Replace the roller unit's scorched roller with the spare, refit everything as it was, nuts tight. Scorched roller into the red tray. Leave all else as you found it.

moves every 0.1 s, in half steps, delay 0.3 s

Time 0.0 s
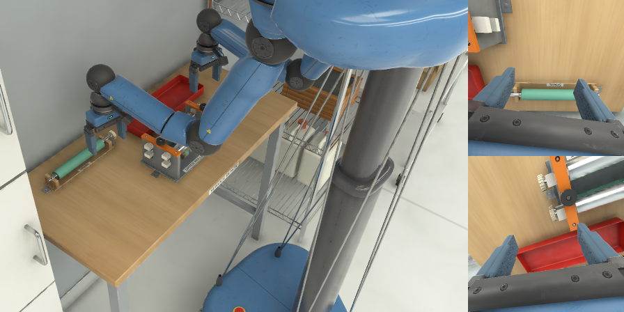C544 R500755600500600500431500428094e572720574 L431764532500600500431500428094e502722497

hold
R500494500 L500494500
R500480500e500482500 L500480500e500482500
R500462500e500464500 L500464500e500464500
R500454500e500456500 L502454499e500456500
R502456499e500458500 L502454499e500458500
R502462499e502460499 L502462499e502460499
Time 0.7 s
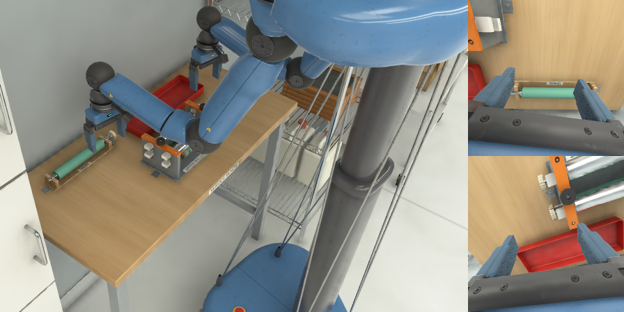C544 R500751600500600500431500428094e571719574 L431761532500600500431500428094e501720498

R500478500e502472499 L500478500e502470499
hold
hold
L500500500
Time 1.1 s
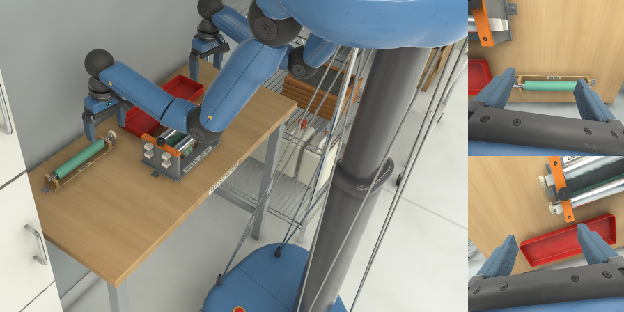C544 R500742600500600500431500428094e571709574 L431752531500600500431500428094e501711498

hold
hold
R509500496500500500476 L516498502500500500476
R520504492 L535500507
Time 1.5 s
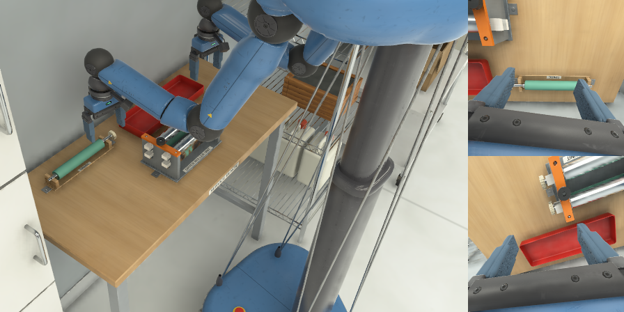C544 R500743601500600500431500428094e572708574 L431752532500600500431500428094e502710497

R540510486 L562500514
R555514482 L586500519
R567518479 L597502521
R573520477 L600502522
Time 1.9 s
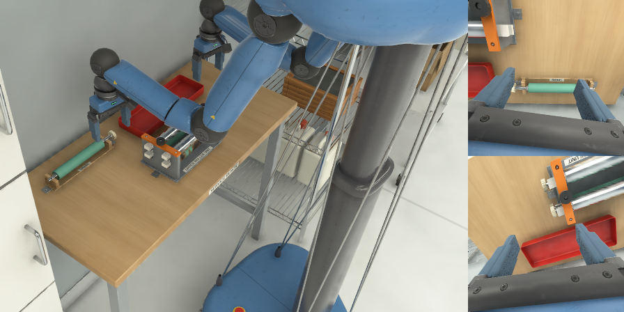C544 R503743599500600500431500428083e573709573 L436752533500600500431500428091e504711497

R575520476 L600502522
R573520477 L599502520
R572520475 L599504520
R570520476 L600504522
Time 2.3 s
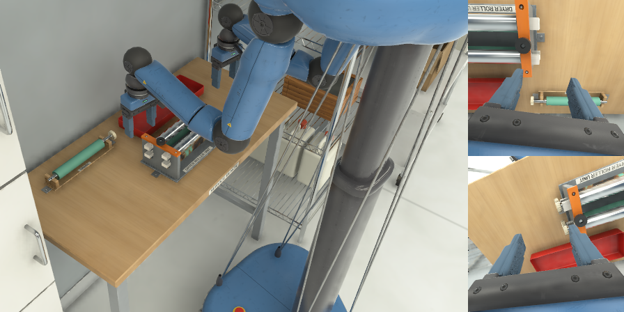C544 R518747595500600500431500428070e587714568 L457753538499600500431499428070e518715493

R567518479 L600502522
R560516482 L600502522
R542512487 L596504524
R527508491 L589504522
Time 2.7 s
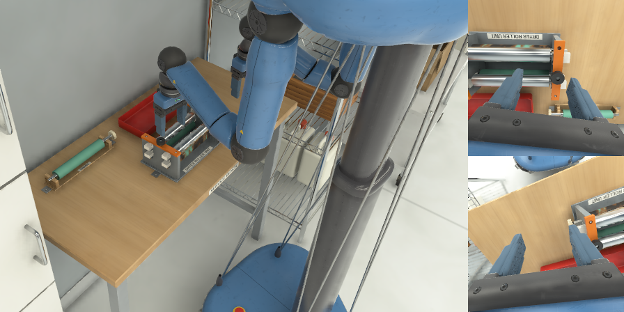C544 R534752589500600500431500428070e603716562 L479753542499600500431499428070e530716486

R511504495500502500500 L567502516
L543502511
L519500505
L505500502
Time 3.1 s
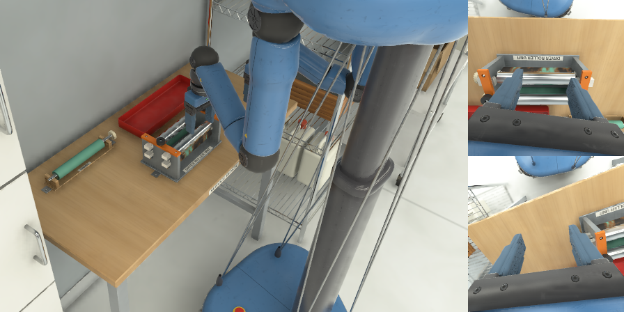C544 R542754587500600500431500428070e613716558 L500754547499600500431499428070e535716479

hold
hold
hold
B505503506
B514509516
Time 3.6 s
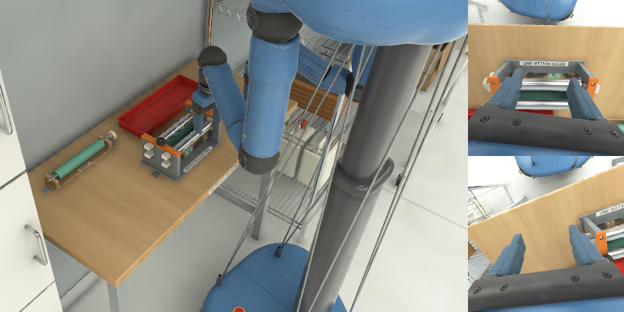C544 R542754587500600500430500429070e614716558 L504754547500600500431500428070e535716477

B523515526
B528519533
B530521536
B530521535
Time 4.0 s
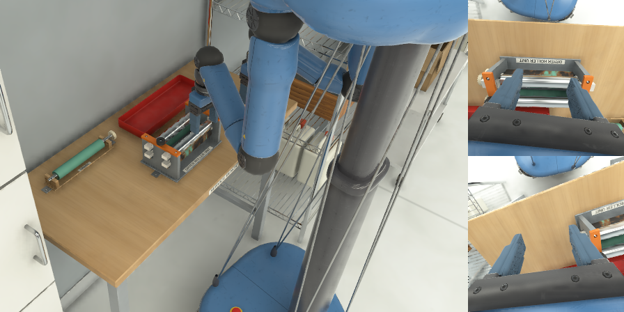C544 R538754586499600500432500427070e609716559 L501754546499600500432500426070e533716476

B525518530
B518512521
B509506511
hold
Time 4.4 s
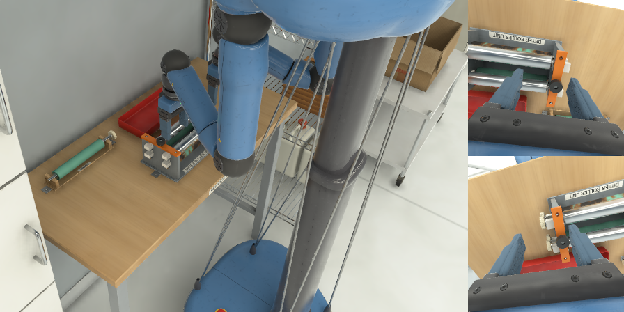C544 R510755583500600500441500420070e588716564 L477755539501600500441500419070e521716474

hold
hold
hold
hold
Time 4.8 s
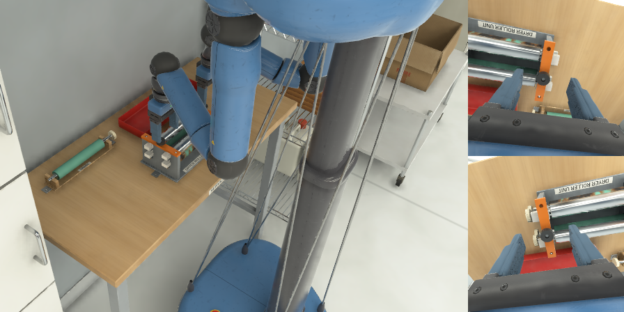C544 R505754581500600500443500418070e580716565 L473754536500600500444500417070e516716472

hold
hold
hold
hold
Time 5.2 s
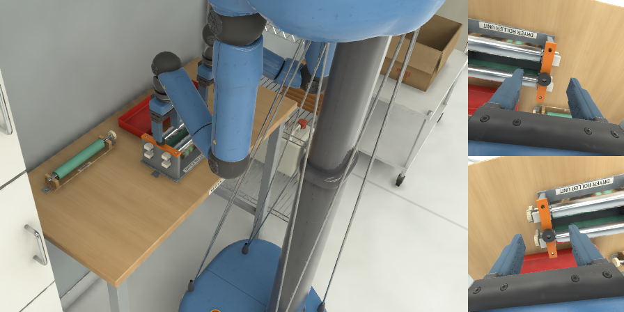C544 R505754581500600500443500418070e580716565 L473754536500600500444500417070e516716472

R500500502500504500465 L500500502500514500465
R495502503500510500500 L495502503500530500500
R489504507500518500500 L491504504500548500500
R486510509500526500500 L491506506500564500500
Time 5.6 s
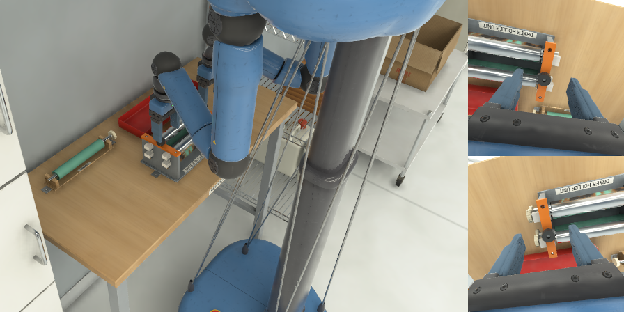C544 R505754581500600500443500418070e580716565 L474754536500600500442500418070e516716472

R484518512500532500500 L491508506500574500500
R486526511500532500500 L491510506500574500500
R492534508500522500500 L492516508500574500500
R497536503500510500500 L492522508500570500500
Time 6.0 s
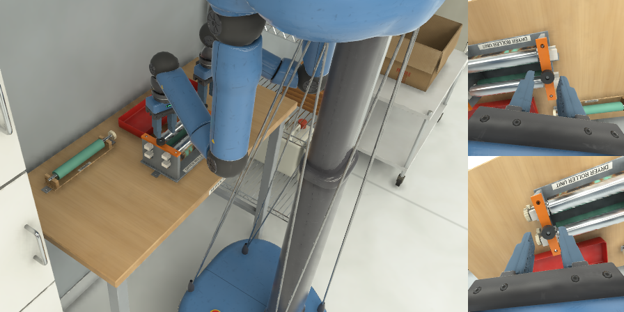C544 R502756583500600500430500428035e579716565 L472755537500600500415500448035e515716473

R498530500 L495532505500548500500
R500522500 L498540500500526502500
R500516500 L500536498
R500512498 L500526500500502500500
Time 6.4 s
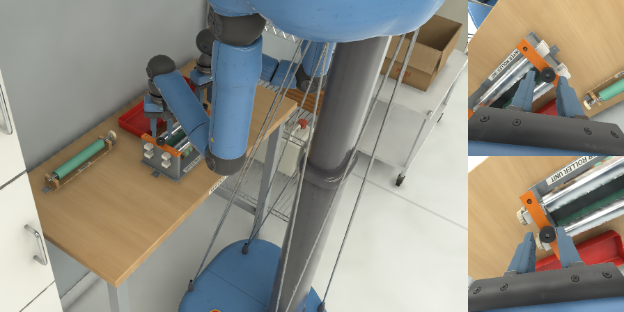C544 R501763585500600500421500439035e577716565 L470759539500600500400500494035e514716475

R500506500 L500514500
R502502500500500500481 L500504500500500500481
hold
hold
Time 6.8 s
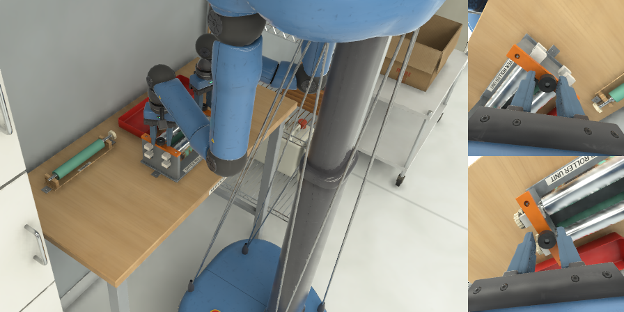C544 R501767584500600500421500439035e578716565 L470767539500600500400500506035e515716474

hold
hold
hold
hold
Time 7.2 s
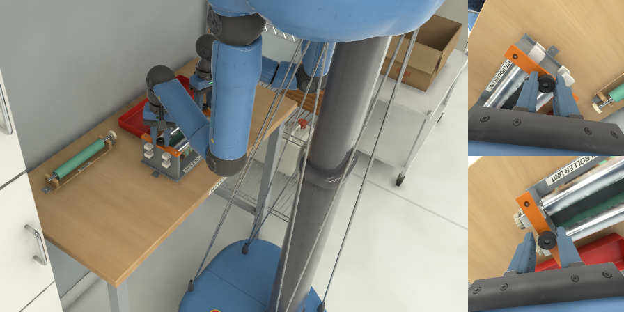C544 R501767584500600500421500439031e578716565 L469767539500600500400500506025e515716474

hold
R502498502500452500500 L504498499500450500500
R502498502500402500500 L504498499500400500500
R502498502500382500500 L504498499500384500500
R502498502500382502500 L504498499500382500500
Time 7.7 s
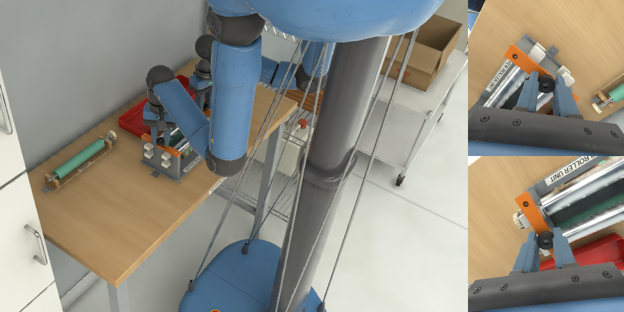C544 R500767584500600500424500435025e578716565 L469767539500600500400500501025e515716474

R502498502500384502500 L504498499500382500500
R502498500500382500500 L504498499500380500500
R502498500500382500500 L504498499500380500500
R502498500500384500500 L504498501500382500500
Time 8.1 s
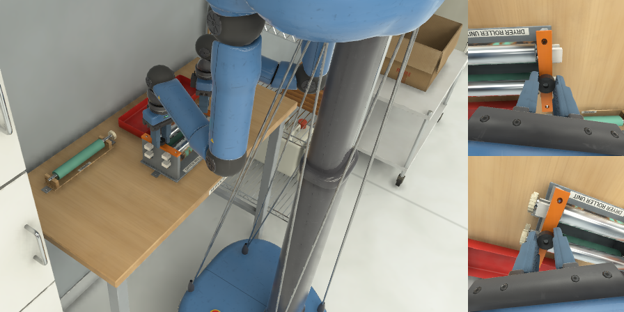C544 R500767584500600500501500400025e578716565 L469767539500600500435500424025e515716474

R502498500500382500500 L504498501500382500500
R504498499500382500500 L504498501500382500500
R504498499500382500500 L504498501500382500500
R504498499500382500500 L504498501500380502500
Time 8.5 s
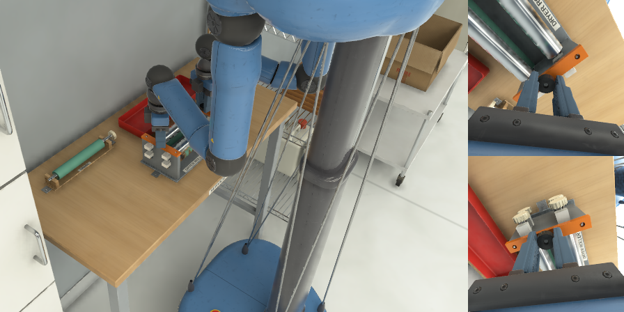C544 R500767585500600500579500438025e578716565 L469767539500600500518500402025e515716474

R504498499500382500500 L504498499500380502500
R504498499500382500500 L504498499500382500500
R504498499500382500500 L504498501500382500500
R504498499500392500510 L504498501500390500510
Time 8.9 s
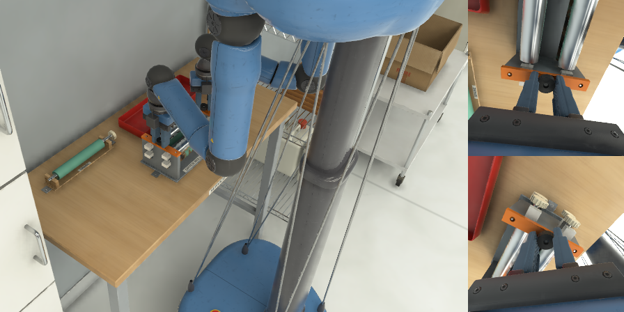C544 R500767585500600500597500523025e578716565 L469767539500600500588500453025e515716474

R506498499500432500508 L504498501500430500507
R506498499500476500500
L504498499500496500500
hold
